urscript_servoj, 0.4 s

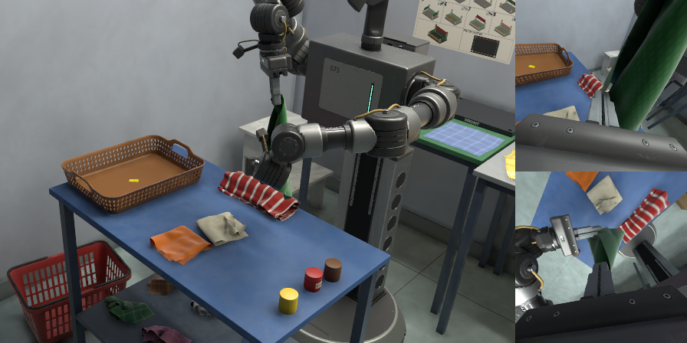R joints 140 1 -115 82 -59 57 35, 490 7 411, -5 17 -98, -58 -81 -10, 2. L joints 94 12 -101 61 -61 76 24, 523 7 237, -62 -68 -38, -74 67 0, 2. Torso joints 703. Base. Camera 1591 918 947, -67 -58 -47, -68 73 7
servoj([2.4514, 0.0132, -2.0143, 1.4294, -1.0331, 1.0029, 0.6112]) # right
rq_move(251) # right
servoj([1.6460, 0.2173, -1.7706, 1.0563, -1.0584, 1.3192, 0.4169]) # left
rq_move(251) # left
set_torso([0.703])
set_base([0.000, 0.000, 0.0000])

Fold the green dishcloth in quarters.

servoj([2.4515, 0.0131, -2.0147, 1.4291, -1.0328, 1.0033, 0.6103]) # right
rq_move(254) # right
rq_move(254) # left
set_base([0.000, 0.000, 0.0003])
